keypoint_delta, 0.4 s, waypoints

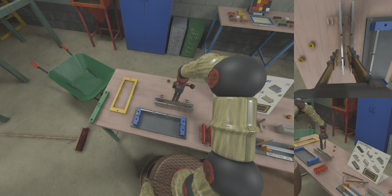R 225 771 490, 0 100 -1, -23 -1 -97, 28. Base. Camera 872, 0 85 53, 100 0 0

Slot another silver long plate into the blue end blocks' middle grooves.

R503544501502500503502501503 B500500500
